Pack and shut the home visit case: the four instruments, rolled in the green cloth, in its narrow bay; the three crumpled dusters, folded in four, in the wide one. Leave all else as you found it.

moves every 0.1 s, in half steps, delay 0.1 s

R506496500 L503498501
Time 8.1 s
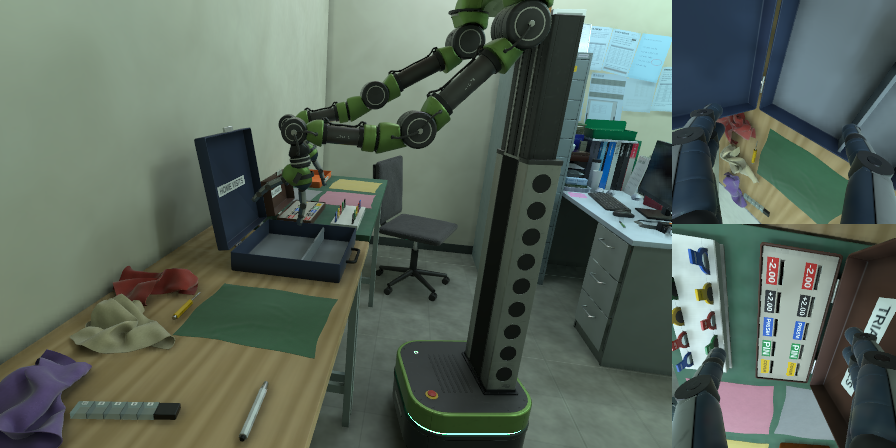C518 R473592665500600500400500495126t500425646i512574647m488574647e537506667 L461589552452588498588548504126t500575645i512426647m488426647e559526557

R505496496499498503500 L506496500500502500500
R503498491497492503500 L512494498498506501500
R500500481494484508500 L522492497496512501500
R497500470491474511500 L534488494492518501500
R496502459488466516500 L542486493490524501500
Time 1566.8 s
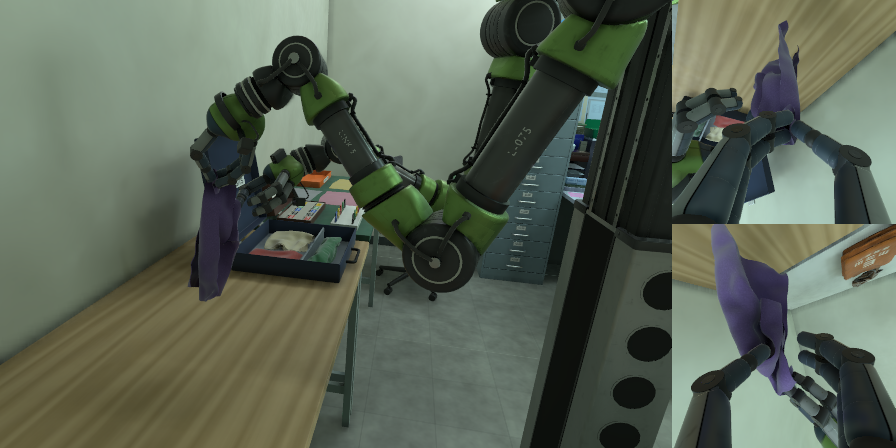C518 R461555443449540424579486440030t500476645i512523647m488523646e583561485 L452540431466588532410479462000t500516643i512501645m488502644e543554393

hold
hold
hold
hold
hold
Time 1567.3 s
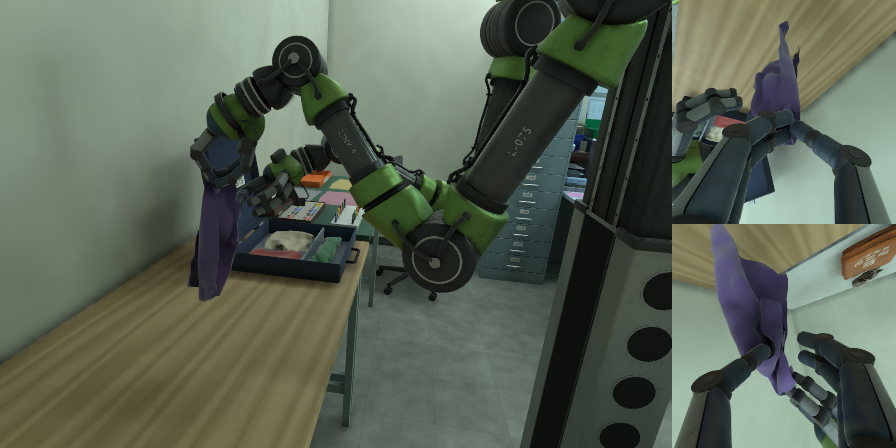C518 R461555443449540424579486440030t500476645i512523647m488523646e583561485 L452540431466588532410479462000t500516643i512501645m488502644e543554393

hold
hold
R499500498
R497502497
R494504494
R491504490
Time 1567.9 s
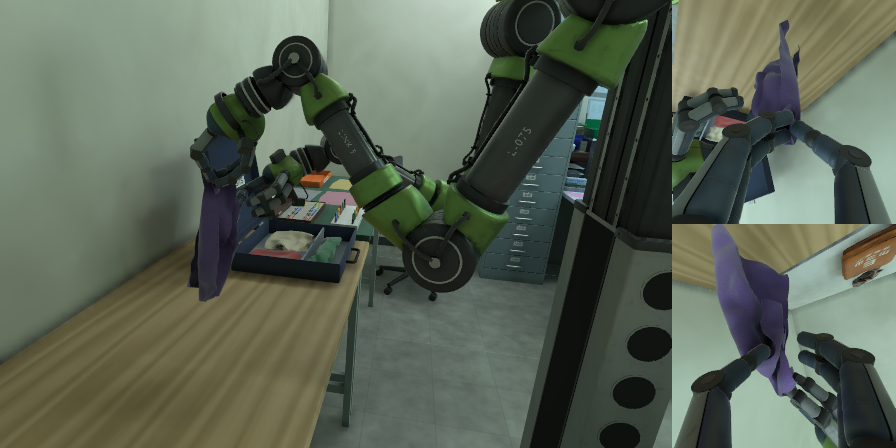C518 R460555443449540424579486440030t500476645i512523647m488523646e583561485 L452540431466588532410479462000t500516643i512501645m488502644e543554393

R490506488
R490506488
R491506490
R493502492
hold
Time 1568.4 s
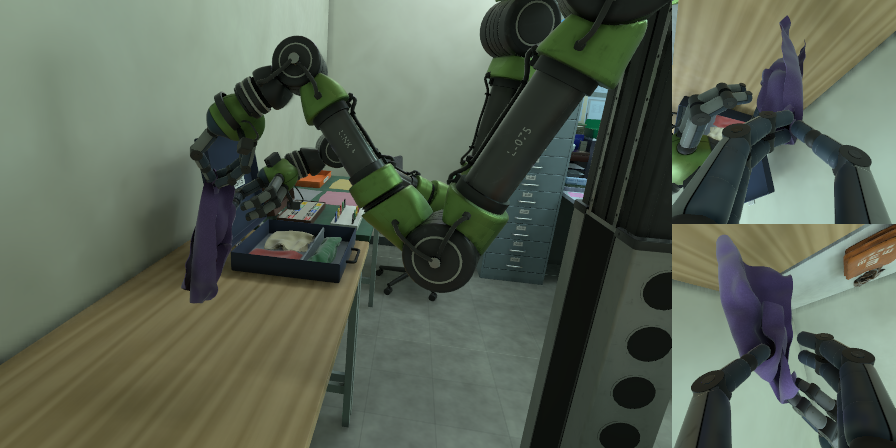C518 R458557441449540424579486440030t500476645i512523647m488523646e581561485 L452540431466588532410479462000t500516643i512501645m488502644e543554393

hold
R502500499
hold
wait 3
Rt500504500i500495500m500495500
hold
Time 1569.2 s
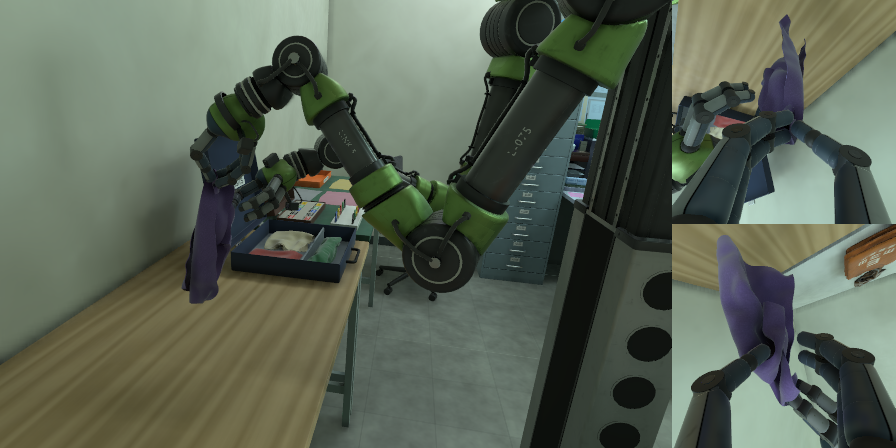C518 R457557440449540424579486440030t500476645i512523647m488523646e580561485 L452540431466588532410479462000t500516643i512501645m488502644e543554393

Rt500504500i500495500
Rt500504500i500495500m500495500
Rt500504500i500495500m500495500
Rt500504500i500495500m500495500
Rt500504500i500495500m500495500
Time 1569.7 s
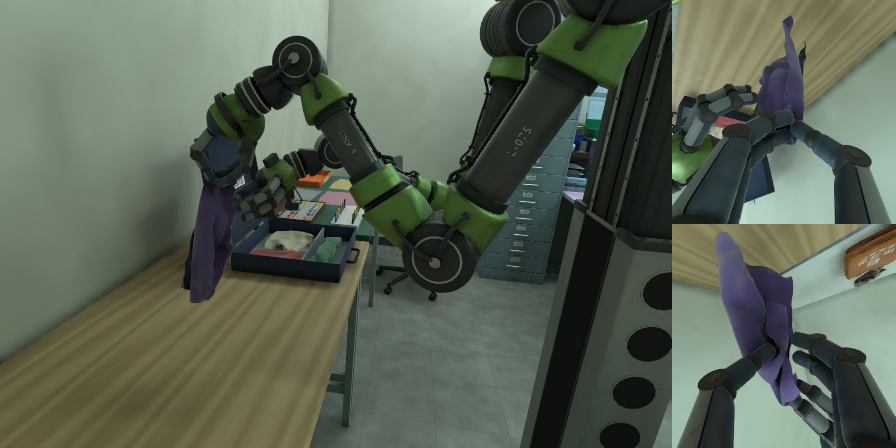C518 R457557440449540424579486440016t500482645i512515647m488515647e580561485 L452540431466588532410479462000t500516643i512501645m488502644e543554393

Rt500504500i500495500m500495500
Rt500504500i500495500m500495500
Rt500504500i500494500m500495500
Rt500504500i500494500m500495500
Rt500504500i500494500m500495500
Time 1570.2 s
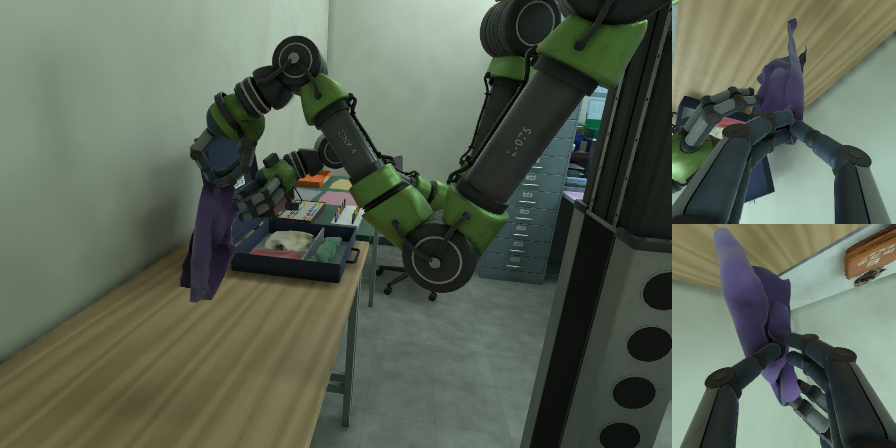C518 R457557440449540424579486440003t500488645i512508647m488509647e580561485 L452540431466588532410479462000t500516643i512501645m488502644e543554393

Rt500504500i500494500m500495500
Rt500504501i500494500m500495500
Rt500505500m500494499
Rt500505500m500495499
Rt500507499i500498499m500495499
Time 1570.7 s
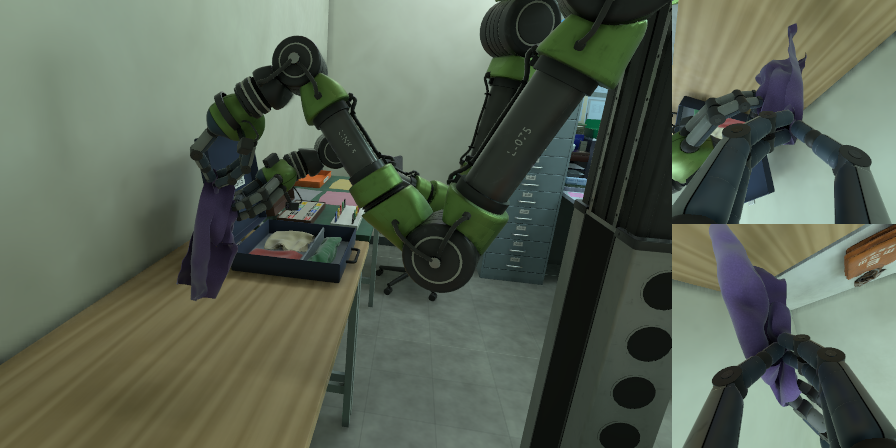C518 R457557440449540424579486440000t500492646i512502648m488505648e580561485 L452540431466588532410479462000t500516643i512501645m488502644e543554393

Rt500511495i500492496m500490496
Rt500522487i500483490m500480490
Rt500532478i500475484m500472483
Rm500471483
hold
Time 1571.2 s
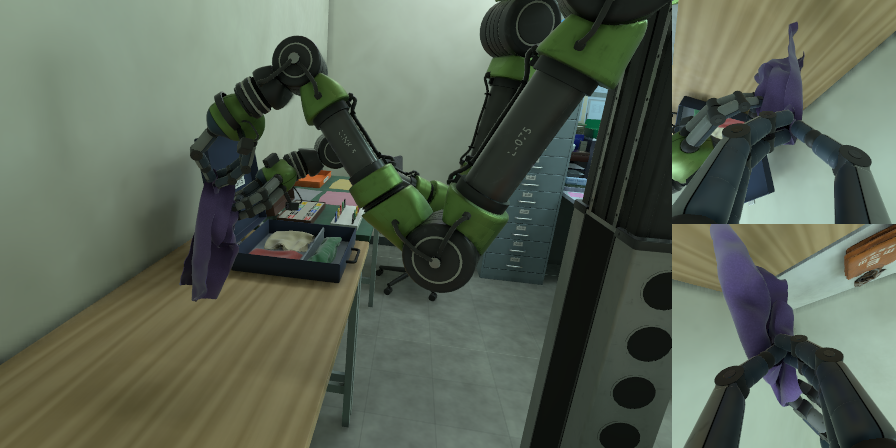C518 R457557440449540424579486440000t500495645i512498645m488505648e580561485 L452540431466588532410479462000t500516643i512501645m488502644e543554393

Ri500480487
Rt500529480
hold
hold
hold
